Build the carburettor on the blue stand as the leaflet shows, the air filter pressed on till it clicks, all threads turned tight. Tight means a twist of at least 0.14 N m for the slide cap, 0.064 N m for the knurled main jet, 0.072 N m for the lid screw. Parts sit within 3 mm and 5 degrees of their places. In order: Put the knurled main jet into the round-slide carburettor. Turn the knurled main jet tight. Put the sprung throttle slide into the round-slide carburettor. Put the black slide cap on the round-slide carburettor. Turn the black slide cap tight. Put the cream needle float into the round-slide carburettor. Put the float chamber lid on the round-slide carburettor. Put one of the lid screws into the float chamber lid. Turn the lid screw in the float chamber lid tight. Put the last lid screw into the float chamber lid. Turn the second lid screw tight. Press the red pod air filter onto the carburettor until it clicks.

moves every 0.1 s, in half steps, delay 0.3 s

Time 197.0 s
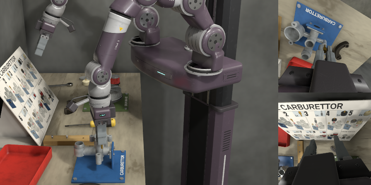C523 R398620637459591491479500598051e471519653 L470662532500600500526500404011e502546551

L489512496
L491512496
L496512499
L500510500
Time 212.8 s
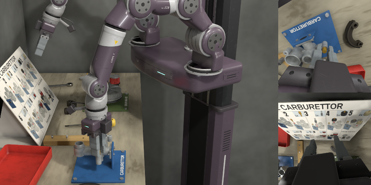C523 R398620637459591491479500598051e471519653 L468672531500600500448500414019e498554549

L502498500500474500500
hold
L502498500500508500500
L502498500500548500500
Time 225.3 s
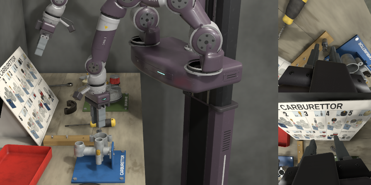C523 R398620637459591491479500598051e471519653 L462673584500600500560500420031e492553583

hold
hold
hold
L502478500
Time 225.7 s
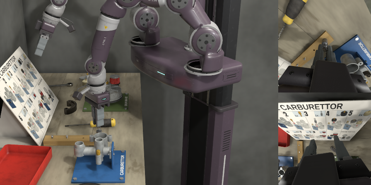C523 R398620637459591491479500598051e471519653 L462673584500600500560500420012e492553583

L503454497
L506434488500502500500
L507422478500506500500
L509416465500508500500
L510416453500508500500
L514430435
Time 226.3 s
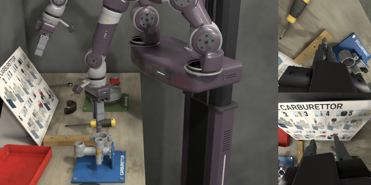C523 R398620637459591491479500598051e471519653 L462665584500600500560500420012e496546583

L517450418
L518472406500498498500
L517488404500494498500
L520498407500492498500
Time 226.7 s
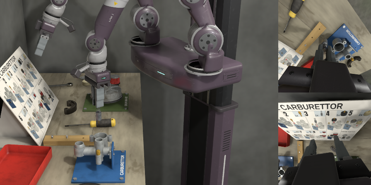C523 R398620637459591491479500598051e471519653 L463650576499600500556501417012e505535577

L518500414498494500500
L514500433498496500500
L510498455498496500500
L507498476
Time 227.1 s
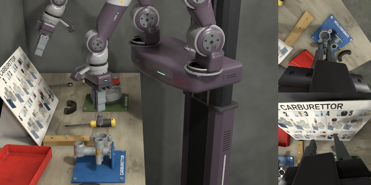C523 R398620637459591491479500598051e471519653 L467645555500600501559501419012e508533567

hold
hold
hold
hold
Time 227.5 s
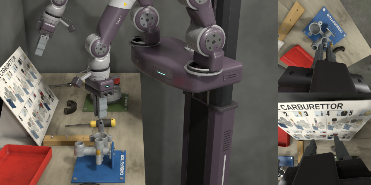C523 R398620637459591491479500598051e471519653 L469645545500600500561500421012e509533561

L497502497
L494504493
L492506494
L495506497
L500508498
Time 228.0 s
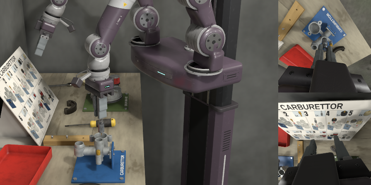C523 R398620637459591491479500598051e471519653 L469645544500600500561500421012e509534561

L502510500
L502512500
L502514500
L502514500
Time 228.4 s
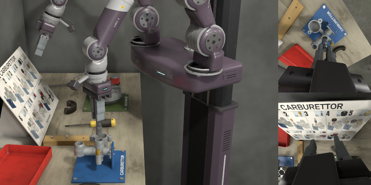C523 R398620637459591491479500598051e471519653 L467647543500600500561500421012e507535560

L502514502
L502512502
L502508500
L502506500
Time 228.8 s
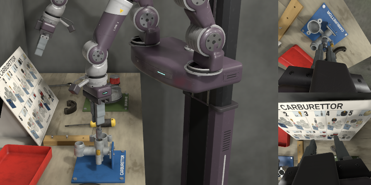C523 R398620637459591491479500598051e471519653 L467650543500600500561500421012e506537560

L502506502
L502504502
L502502500
L502502500
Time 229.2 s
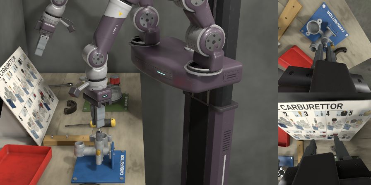C523 R398620637459591491479500598051e471519653 L467652543500600500561500421012e505539559

hold
hold
hold
L502504502
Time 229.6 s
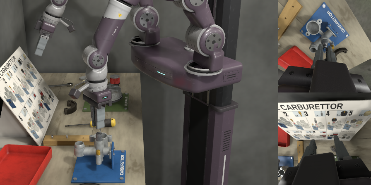C523 R398620637459591491479500598051e471519653 L467654543500600500561500421012e504539559

L502514502
L502524500
L502528500
L502530500
L502530502
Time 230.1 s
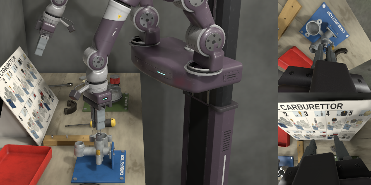C523 R398620637459591491479500598051e471519653 L467655543500600500561500421012e503540559

L502524502
L502518500
L502512500
L502508502
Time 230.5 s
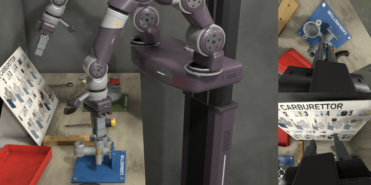C523 R398620637459591491479500598051e471519653 L467661543500600500561500421012e501545557

L502504502
L502504500
hold
hold
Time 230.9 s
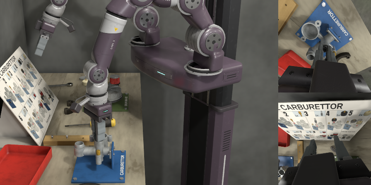C523 R398620637459591491479500598051e471519653 L467665543500600500561500421012e499547557

hold
L504502501500500500514
hold
hold
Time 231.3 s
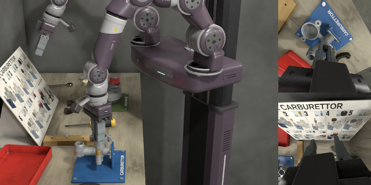C523 R398620637459591491479500598051e471519653 L467665543500600500561500421012e499547557

hold
R503502514504496499500 L502486500500498500500
R504512538510490498500 L503464497500494500500
R509522566516482496500 L508446488498472502503
R510530592521474495500 L515440476497440507500
